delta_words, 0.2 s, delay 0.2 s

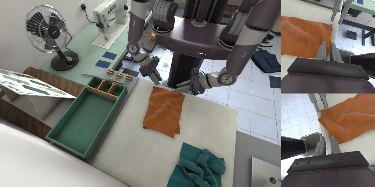R 72 596 465, 53 78 -33, -51 -2 -86, 20. L 177 593 410, -70 68 22, 31 1 95, 19. Base. Camera 657, -3 84 54, 100 4 0

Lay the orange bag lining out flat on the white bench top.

R left 13 up 13 near 27 tipnear 1 cw 13 tipright 2 close 19 L left 27 up 19 near 93 tipaway 1 ccw 10 close 19
